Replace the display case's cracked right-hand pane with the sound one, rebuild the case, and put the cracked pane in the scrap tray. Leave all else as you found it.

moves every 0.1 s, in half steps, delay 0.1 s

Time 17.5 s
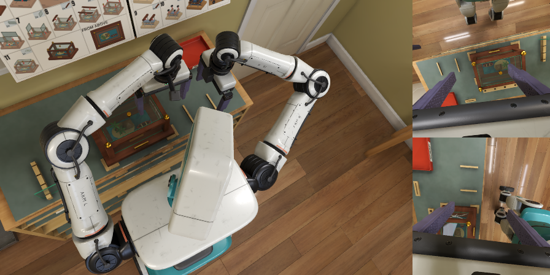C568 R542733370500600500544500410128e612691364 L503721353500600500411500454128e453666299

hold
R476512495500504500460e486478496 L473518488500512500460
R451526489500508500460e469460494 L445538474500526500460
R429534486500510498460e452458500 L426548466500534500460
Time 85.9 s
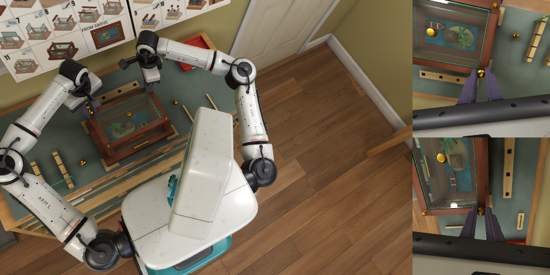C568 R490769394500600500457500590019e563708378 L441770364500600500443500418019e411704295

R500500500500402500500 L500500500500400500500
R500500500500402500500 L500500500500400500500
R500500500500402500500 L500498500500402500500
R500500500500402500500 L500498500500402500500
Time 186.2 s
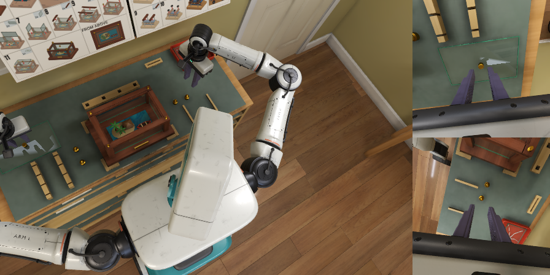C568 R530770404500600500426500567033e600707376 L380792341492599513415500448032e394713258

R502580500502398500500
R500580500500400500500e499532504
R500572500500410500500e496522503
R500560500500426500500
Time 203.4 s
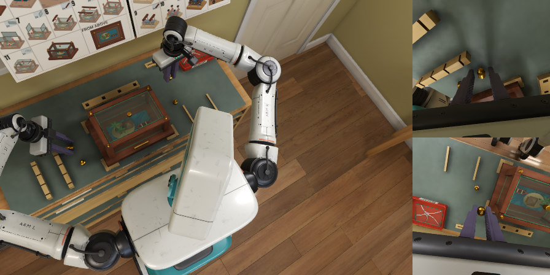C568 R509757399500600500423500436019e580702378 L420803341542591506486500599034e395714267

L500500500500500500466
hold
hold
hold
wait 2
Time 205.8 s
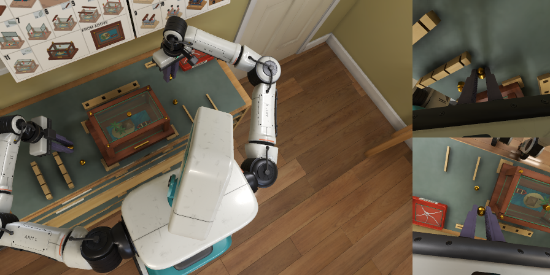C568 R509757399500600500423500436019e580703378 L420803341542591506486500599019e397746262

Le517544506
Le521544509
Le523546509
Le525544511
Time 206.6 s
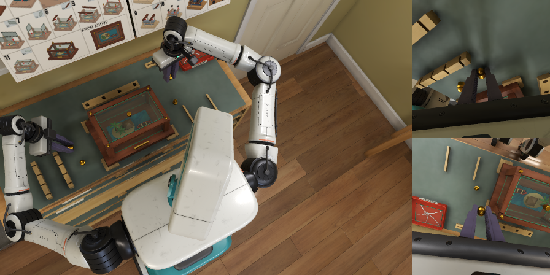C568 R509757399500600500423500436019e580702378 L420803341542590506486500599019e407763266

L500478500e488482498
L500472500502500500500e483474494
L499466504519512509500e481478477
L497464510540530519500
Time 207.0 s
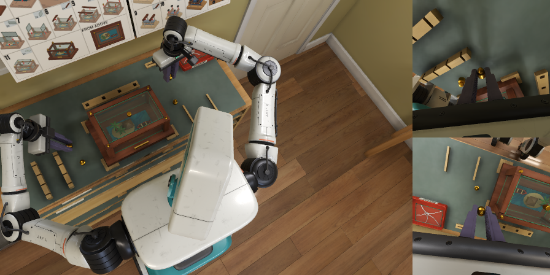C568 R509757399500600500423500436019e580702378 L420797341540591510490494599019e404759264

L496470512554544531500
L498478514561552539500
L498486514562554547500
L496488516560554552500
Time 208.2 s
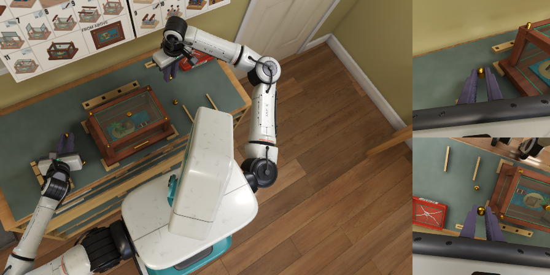C568 R509757399500600500423500436019e580703378 L419794349489550586599494516019e408759219

L498536502e537542493
L500526500e525528497
L500514500500498500500e514514498
L500506500500498500516e506506499
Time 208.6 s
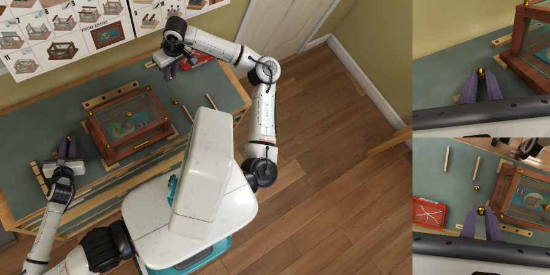C568 R509757399500600500423500436019e580702378 L419800350487547588599500514019e417769216

L500502500500500500500
hold
hold
hold
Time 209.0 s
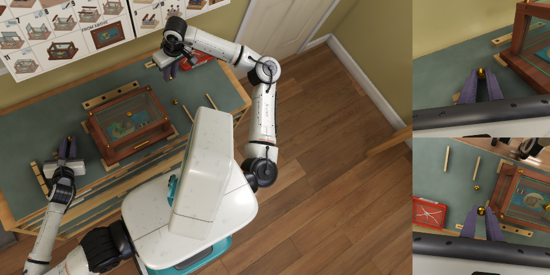C568 R509757399500600500423500436019e580702378 L419801350487547588599500514031e417769216

hold
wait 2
L501478494e501498494
L502456488498500500500e497492494
L502450488488502502500e470472510
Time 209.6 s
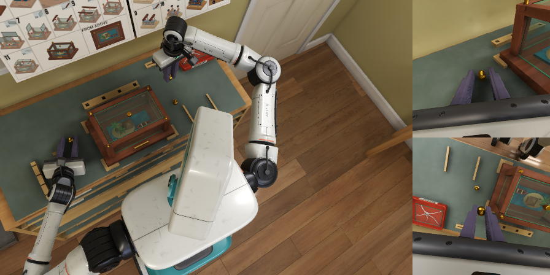C568 R509757399500600500423500436019e580702378 L419799349487546588599500514035e417769216

L501458492475504505500e449458536
L498478498463508505500e447468564
L498496500453510504500e456484589
L500506502447512505500
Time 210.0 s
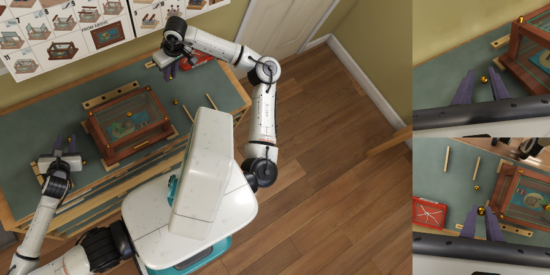C568 R509757399500600500423500436019e580703378 L418790347489564576599506510035e407762228

L500508502445514505500
L500508502445516503500
L500508502445518501500
L500506500446518499500
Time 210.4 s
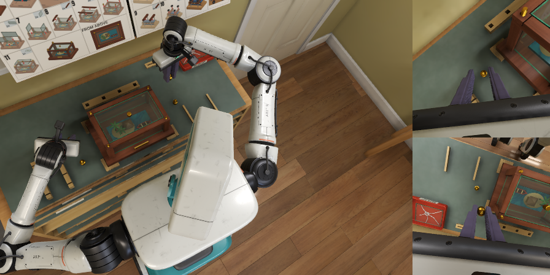C568 R509757399500600500423500436019e580702378 L419792348493587549599510497035e403761248

L500504500446518499500e501460611
L500504500450518497500e497444594
L498502500458514496500e500442577
L498498500474508497500
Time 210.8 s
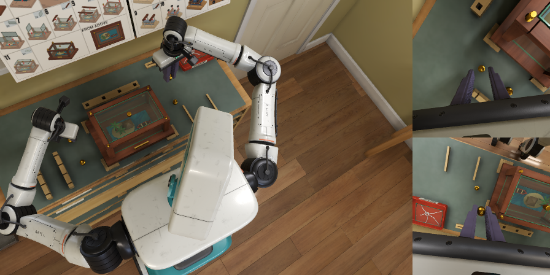C568 R509757399500600500423500436019e580703378 L419794348499600508598502479035e403750276

L498498500
hold
hold
L499522506e496494497
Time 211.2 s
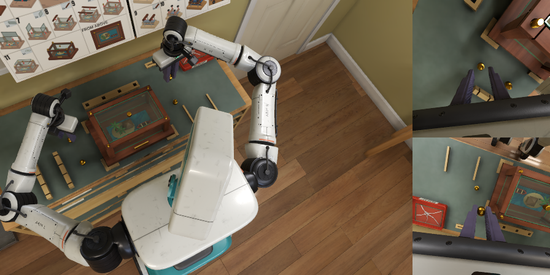C568 R509757399500600500423500436019e580702378 L419793348500600500597500476035e404749278

L501544508e495494495
L501548504
L500540502
L500524502
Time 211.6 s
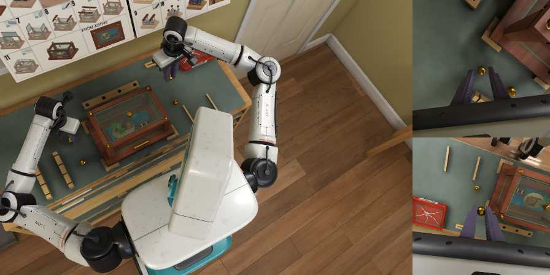C568 R509757399500600500423500437019e580703378 L419802349500600500597500476035e404750277

L500510500
hold
L500500500500500502465
hold
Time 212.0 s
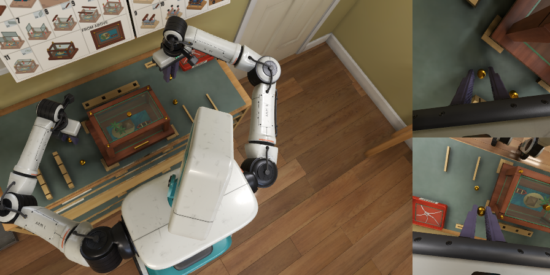C568 R509757399500600500423500436019e580703378 L419804349500600500597500476035e404750276

hold
hold
hold
hold
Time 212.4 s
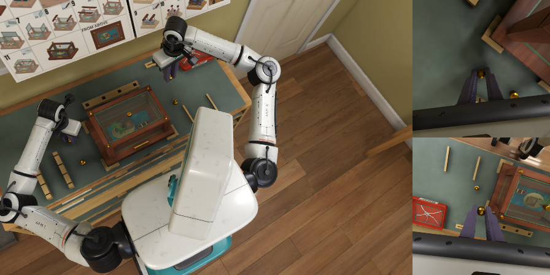C568 R509757399500600500423500436019e580703378 L419804349500600500597500476019e404750277

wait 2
R478500495500496500500 L500492500
R457500488500492500500 L500484500
R438500484500488500500 L498478500
R430500483500488500500 L500470498e492474503
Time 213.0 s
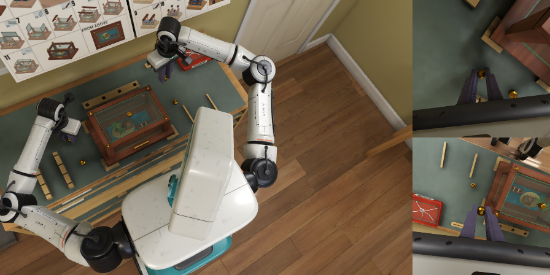C568 R501757397500600500426500432019e573702378 L419801349499600500597501476019e403749277

R436500483500488500500 L500446500e485454504
R449500487502490500500 L500424500e485440508
R471500494 L500408500e485424508
L502400500e487410508
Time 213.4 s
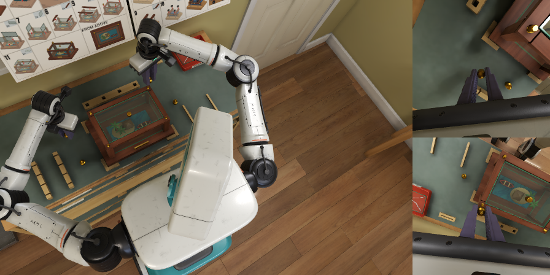C568 R490757394501600500431501427019e562702376 L419786349499600500597501476019e400736278

R500500500500500502500 L504396501e493410509
Re504500501 L508398503e501410510
L526408518e511410520
L546424532e525420538
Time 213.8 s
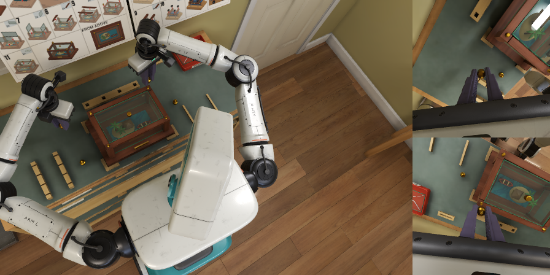C568 R490757394500600500431500427019e562702376 L421764350500600500597500477019e400716281

L566450547e537446555
L578478553e543458558
L572496550e543470554
L559498542e537484543
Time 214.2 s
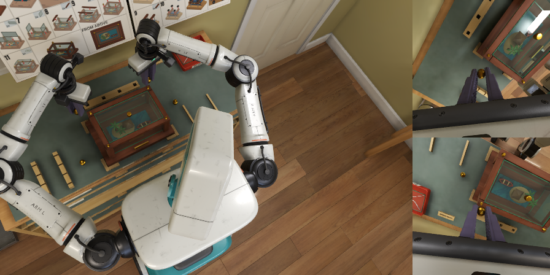C568 R490757394500600500431500427019e562702376 L435757360499600500597501476019e407707290

L533500523
L509500507
hold
hold
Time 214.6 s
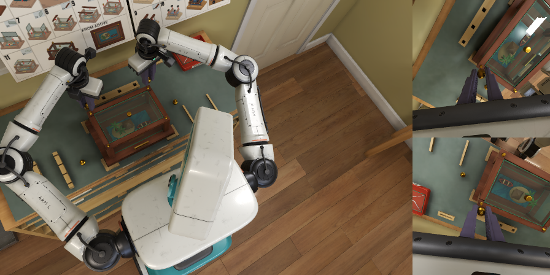C568 R490757394500600500431500427019e562702376 L441757364499600500597501477019e412705296

R502520500 L500520500
R502538500498500500500 L500538500
R500546500 L500546500
R500542500 L500542500
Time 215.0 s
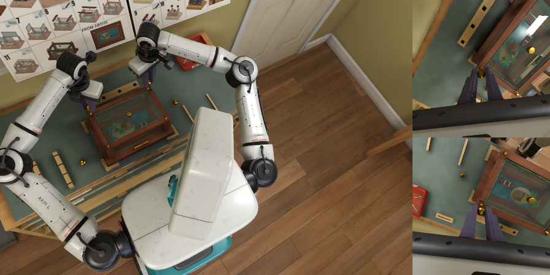C568 R490764394500600499431499427019e563705377 L441764364500600500597500476019e411708296

R502528500 L500530500
R500516500 L500514500
R500510500 L500508498
R500508500 L500508500
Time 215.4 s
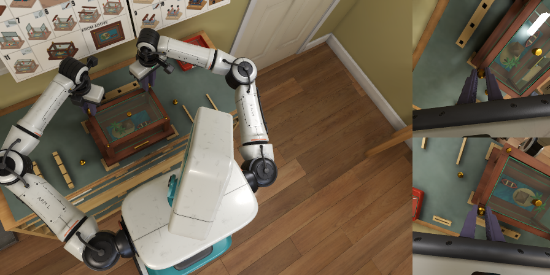C568 R490768394500600499431500427019e563707378 L441768364500600500597500476019e410711296

R500504500 L500506500
hold
hold
R500500500500542500500 L500500500500542500500
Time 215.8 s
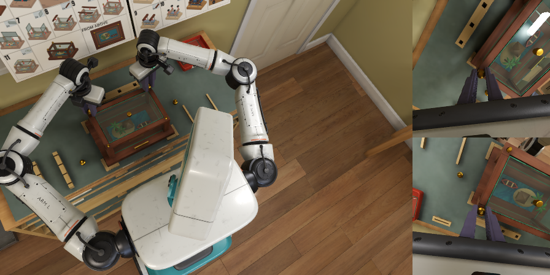C568 R490769394500600500431500427019e563708378 L441769364499600500597501476019e410711296

R500502500500584500500 L500500500500582500500
R500502500500598500500e500488498 L500500500500596500500
R500500500500598500500 L498500500500598500500
R500502500500598498500 L498500500500600500500
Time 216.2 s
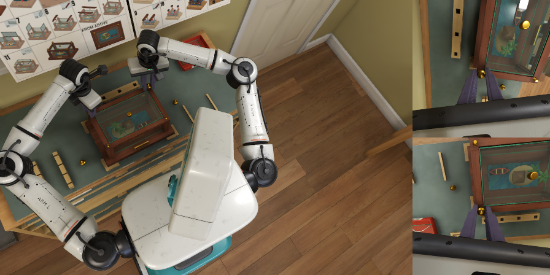C568 R490769394500600500401500487019e563706377 L441769364500600500561500421019e410712296

R500502500498598500500 L500500502500598500500
R500502500500598500500 L500502502500598502500
R502502500500598500500 L500502502500600502500
R500502500500598498500 L498502500500600500500
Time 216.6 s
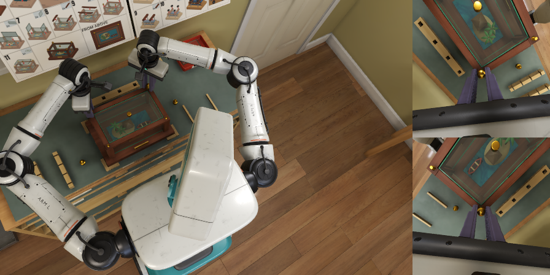C568 R490769394500600500418500557019e563705377 L441769364500600500491500400019e410713296

R500502500498600498500 L498502500500598500500
R500502500500600500500e498488498 L500500502500598500500
R502502500500598500500 L500500502500598502500
R502502500498598500500 L500502500502600502500
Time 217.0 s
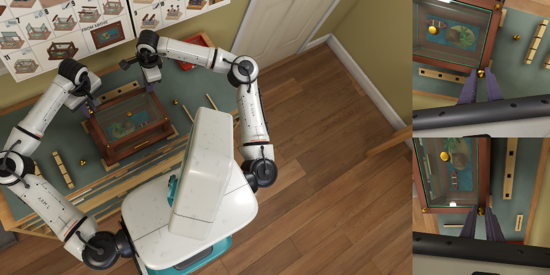C568 R490769394500600500470500595019e563703377 L441769364500600500432500426019e410714296

R502502500498592498510 L500502500502594500510
R500502500500558498507 L500502502500558500507
hold
R500500500500502500500 L500500500
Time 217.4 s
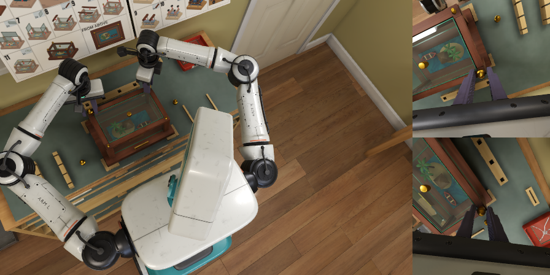C568 R490769394500600500523500597029e563702376 L441769364500600500404500472026e410715297

R500498500500494500500 L500498498500492500500
R500498500500458500500 L500498500500458500500
R500500500500420500500 L500500500500422500500e499490496
R500500500500404500500 L500500500500404500500
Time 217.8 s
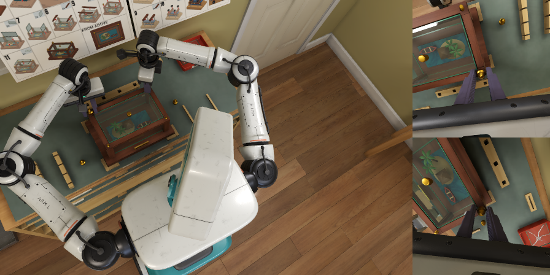C568 R490769394500600500493500600026e563703376 L441769364500600500417500444026e410714296

R500500500500402500500e502502500 L500500500500402500500
R500500500500402500500 L500500500500402500500
R500500500500402500500 L500500500500402500500
R500500500498402500500 L500500500500400500500
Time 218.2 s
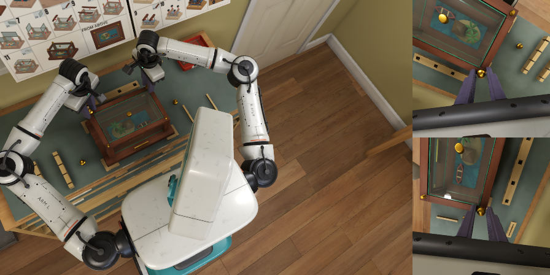C568 R490769394500600500434500575026e563703377 L441769364500600500468500405026e410713296

R500500500498402500500 L500500500500400500500
R500500500500400500500 L500500500500402500500
R500500500500400502500 L500500500500402500500
R500500500500402500500 L502500500500402500500
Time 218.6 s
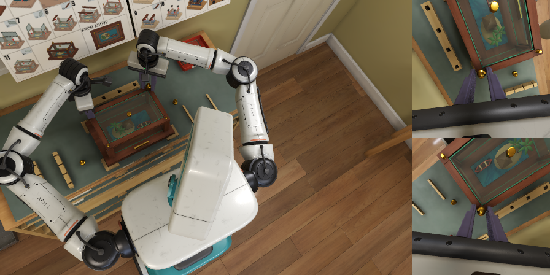C568 R490769394500600500400500509026e563706377 L441769364500600500541500409026e410713296

R500500500500402500500 L502500500500402500500
R500500500500402500500e500500500 L500500500500402500500
R500500500500408500500 L498500500500408500500
R500500500500442500500 L500500500500442500500
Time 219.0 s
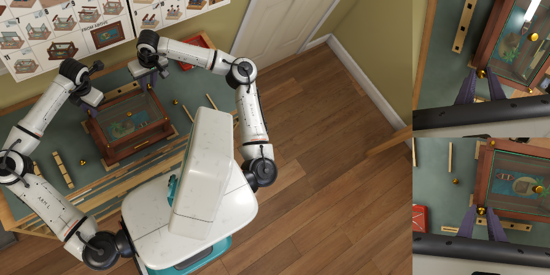C568 R490769394500600500420500440026e563707378 L441769364500600500592500460026e410712296

R500502500500480500500
L500500500502498500500
R500500500500500500474 L500500500502500500474
L500500500500500500500
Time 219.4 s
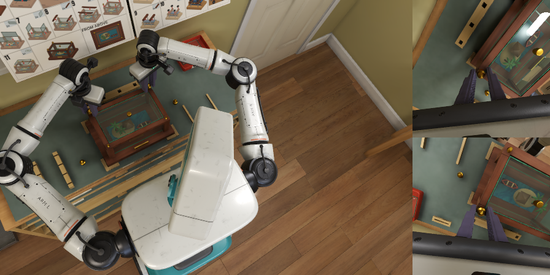C568 R490769394500600500431500427026e563707378 L441769364500600501597500477026e410712296

hold
hold
R500500500500508500500 L500500500500506500500
R500500500500542500500 L500500500500542500500
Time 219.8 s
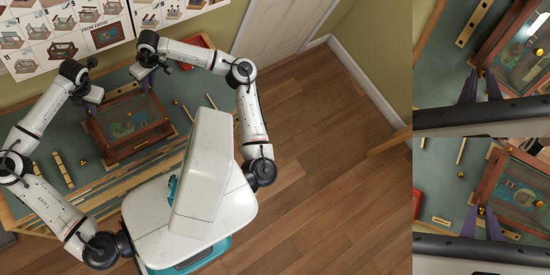C568 R490769394500600499430500429019e563707378 L441769364500600500597500475019e410712296

R500500500500578500500 L500500500500580500500
R500500500500596500500 L500500500500596500500
R500500500500598500500 L500500500500598500500
R500500500500598500500 L498500500500598500500e500498500
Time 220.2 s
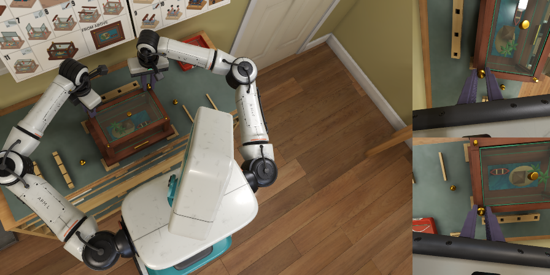C568 R490769394500600499401500487019e563707377 L441769364500600500561500421019e410713296

R500500500500600500500 L498500500500598500500
R500500500500600498500 L500500500500598500500
R500500500500598498500e499486496 L500500500500598502500
R500500500500598498500 L500500502500600502500
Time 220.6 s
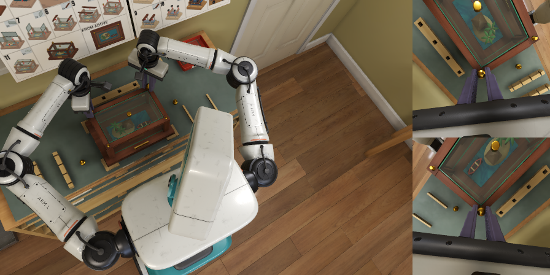C568 R490769394500600499418500558019e563705377 L441769364500600500491500400019e410713296

R502500500500598498500 L500500502500600500500
R502500500500600498500 L500500500502598500500
R502500500500600498500 L500500500502598500500
R502500500500598498500 L500500500502600500500
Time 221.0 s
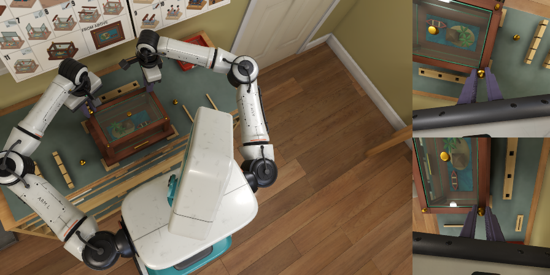C568 R490769394500600499471500596019e563703377 L441769364500600500432500426019e410714296

R502500500500592498510 L500500502502592500510
R500500500500558498507 L500500502500558500507
hold
R500500500500502500500
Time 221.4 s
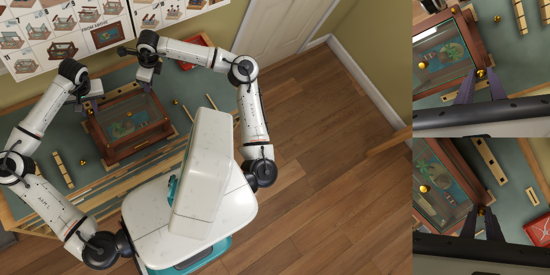C568 R490769394500600500523500597019e563702376 L441769364500600499404500472029e410715297

hold
hold
R500500500500492500500 L500500500502494500500
R500500500500458500500e498498500 L500500500500458500500
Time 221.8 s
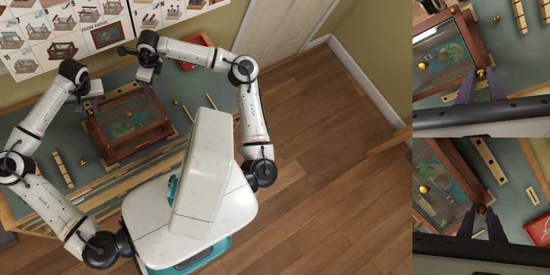C568 R490769394500600500523500597026e563702376 L441769364500600500404500471026e410715297

R500500500500422500500 L500500500500420500500
R500500500500406500500 L500500500500404500500e499490496
R502500500500402500500 L500500500500402500500
R500498500500400500500 L500500500500402500500
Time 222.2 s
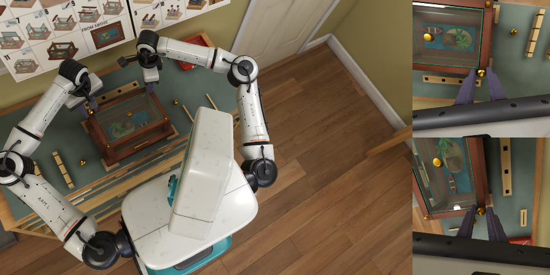C568 R490769394500600500466500594026e563703377 L441769364500600500436500423026e410714296

R500500500500400500500 L500500500500402500500
R500502500500402500500 L500500500500402500500
R500500500500402500500 L500500500500400500500
R500500500500402500500e500500500 L500500500500400500500
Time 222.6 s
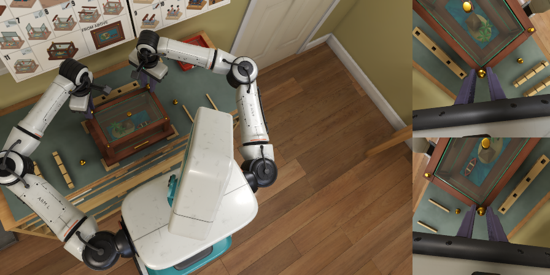C568 R490769394500600500407500537026e563706377 L441769364500600500514500401026e410713296

R500500500500402500500 L500500500500402500500
R500500500500400500500 L500500500500402498500
R500500500500400500500 L500500500500402498500
R500500500500402500500 L500500500500402500500
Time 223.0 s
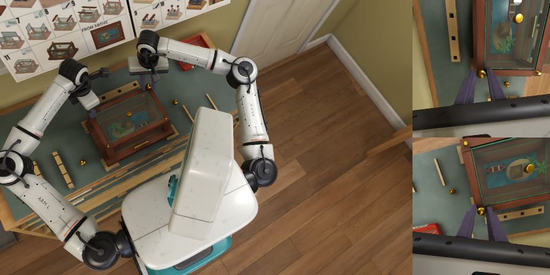C568 R490769394500600500407500464026e563707377 L441769364500600500578500437026e410712296

R500500500500408500500 L500500500500408500500
R500500500500442500500 L500500500500442500500
hold
hold
